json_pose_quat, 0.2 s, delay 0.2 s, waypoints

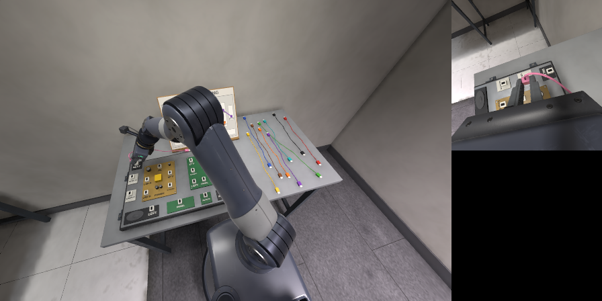R 503 432 170, 3 67 -75, 100 -5 0, 15. Base. Head -15 51. Camera 15 135 722, 61 -16 -78, -26 -97 0
{"arm": {"position": [0.503, 0.432, 0.170], "rotation": [0.247, -0.678, -0.643, -0.258], "gripper": 0.015}, "base": [0.000, 0.000, 0.000], "head": [-0.262, 0.889]}

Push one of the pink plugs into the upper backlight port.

{"arm": {"position": [0.494, 0.476, 0.110], "rotation": [0.271, -0.655, -0.654, -0.266], "gripper": 0.000}, "base": [0.000, 0.000, 0.001], "head": [-0.261, 0.888]}
